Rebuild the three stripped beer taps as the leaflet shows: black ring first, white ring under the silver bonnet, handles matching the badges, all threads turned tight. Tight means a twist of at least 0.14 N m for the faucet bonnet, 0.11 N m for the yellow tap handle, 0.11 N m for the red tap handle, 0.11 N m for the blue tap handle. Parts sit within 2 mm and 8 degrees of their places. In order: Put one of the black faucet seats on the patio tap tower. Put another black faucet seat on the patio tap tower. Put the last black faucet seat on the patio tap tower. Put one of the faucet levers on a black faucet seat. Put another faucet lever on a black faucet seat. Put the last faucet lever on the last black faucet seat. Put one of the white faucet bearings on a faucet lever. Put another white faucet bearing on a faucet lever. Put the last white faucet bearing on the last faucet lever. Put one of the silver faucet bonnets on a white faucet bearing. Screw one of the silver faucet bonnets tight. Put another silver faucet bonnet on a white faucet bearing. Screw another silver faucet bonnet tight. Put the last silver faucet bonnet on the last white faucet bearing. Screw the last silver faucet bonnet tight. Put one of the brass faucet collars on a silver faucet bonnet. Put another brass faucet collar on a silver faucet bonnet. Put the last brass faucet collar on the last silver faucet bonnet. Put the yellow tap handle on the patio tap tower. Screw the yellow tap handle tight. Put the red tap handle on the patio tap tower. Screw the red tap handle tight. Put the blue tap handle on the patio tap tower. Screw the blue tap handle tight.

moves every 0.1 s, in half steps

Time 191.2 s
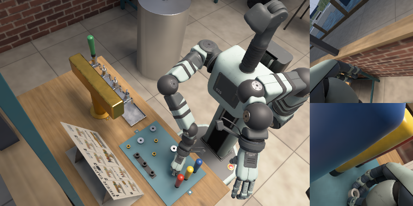C555 R549806366501600500451501413011t513528605i520552606m505552606r492534554e529708423 L569676311500600500509500600080t513510603i518411604m503411605r489410602e624642377

R491448514
R481432526500498500500r500500498
R466428542500494500500e459442553
R451432554500494500500
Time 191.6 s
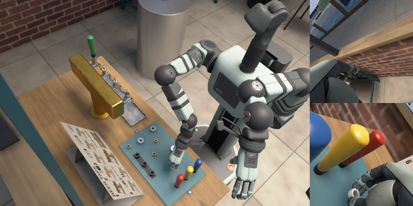C555 R545793371501600500453500412012t513528604i520552606m505552605r492534552e524697430 L569676311500600500509500600080t513510603i518411604m503411605r489410602e624642376

R445434562500494500500
R444436564501492498500
R445436562500492500500
R445436562500492500500e469460609
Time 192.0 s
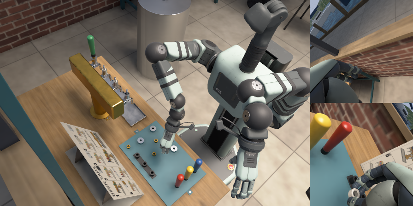C555 R533779384501600499457500409012t513528604i520552606m505552605r492534551e515684450 L569676311500600500509500600080t513510603i518411604m503411605r489410602e624641376

R447436563500492500500e475468615
R445436562500494500500e485474617
R445436562502494501500e493482615
R446436561503492499500e503486613
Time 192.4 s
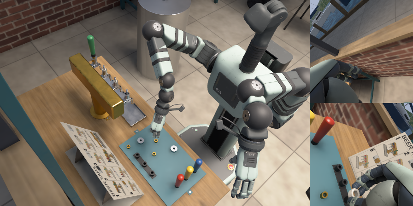C555 R521765398501600499463500407012t513528604i520552606m505552605r492534551e511678477 L569675312500600500509500600080t513510603i518411604m503411605r489410602e624642377

R446436561500492500500e511490610
R446436561500494500500e515498603
R446436561502494501500e518504596
R445438562502492501500
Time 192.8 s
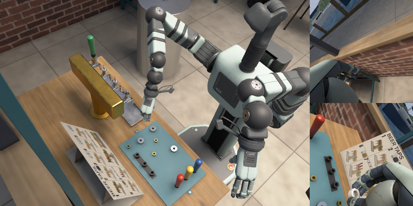C555 R509751411502600499468499405012t513528604i520552606m505552605r492534551e515678500 L569675312500600500509500600080t513510603i518411604m503411605r489410602e624642376

R444440564500492500500
R443444563500494500500
R441450567502494501500
R440456569502492501500t501505499
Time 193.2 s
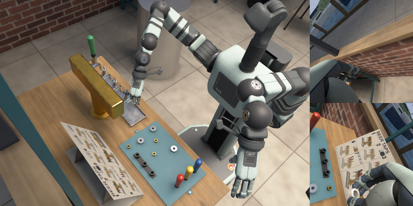C555 R496739426502600498474499403012t513528604i520552606m505552605r492534551e520682515 L569675312500600500509500600080t513510603i518411604m503411605r489410602e623642376

R442464565502492501500
R448472557502494501500
R464480542t501506499i500496499m500497499r500501499
R479488525500498500500
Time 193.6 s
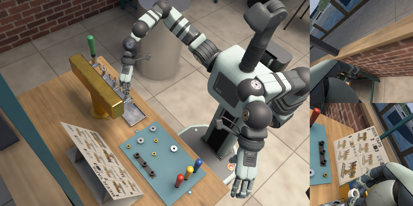C555 R485733439502600499478499402012t513527605i520552606m505551605r492534551e523684521 L569675312500600500509500600080t513510603i518411604m503411605r489410602e623642376

R492494512t501505499m500498499
hold
Ri499497499
R503498499
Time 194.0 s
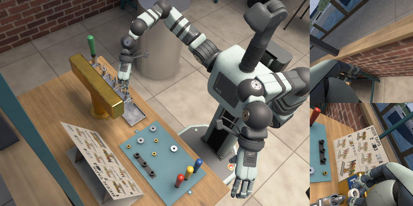C555 R483733440502600498479499402012t513527605i520552606m505551605r492535551e523684521 L569675312500600500509500600080t513510603i518411604m503411605r489410602e623642376

R503500499
R503510499
R504522500
R504528502
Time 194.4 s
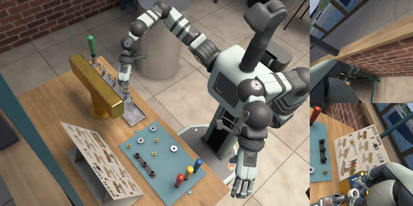C555 R483735440502600498479499402012t513527605i520552606m505551605r492535551e523685522 L569675312500600500509500600080t513510603i518411604m503411605r489410602e623642376

R502530501
R503538499
R504544500
R504536500
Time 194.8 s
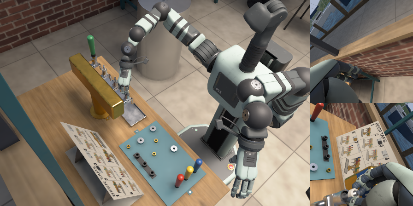C555 R483744440502600499479499402012t513527605i520552605m505551605r492535551e522689522 L569675312500600500509500600080t513510603i518411604m503411605r489410602e623642376

R503522499
R503510499
hold
hold
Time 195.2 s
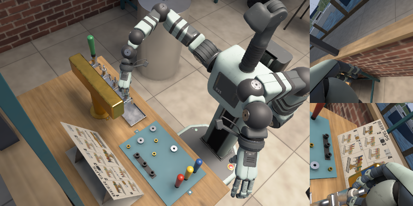C555 R483747440501600498479499402011t513527605i520552605m505551605r492535551e521690522 L569675312500600500509500600080t513510603i518411604m503411605r489410602e623642376

hold
hold
Rt500504499i500497499m500499500
Rt500501500i500499500m500499500
Rt500499500i500501500m500501500
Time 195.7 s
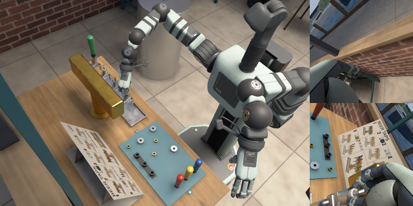C555 R483747440501600498479499402012t513527605i520552605m505551605r492535551e521690522 L569675312500600500509500600080t513510603i518411604m503411605r489410602e623642376

hold
R504496502t500499500i500501500m500502500
R504492500i500502500m500502500
R503486499t500497500i500503500m500504500
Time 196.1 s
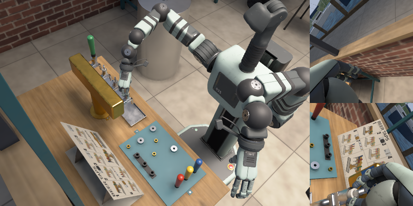C555 R483747440502600498479499402015t513525605i520554606m505552605r492535551e522690523 L569675312500600500509500600080t513510603i518411604m503411605r489410602e623642376

R503484499t499505500i500497500m500499501r500499505
R503488499t499505499i500494500m500496501
R504492500
Rt500506498i499497499m500498499
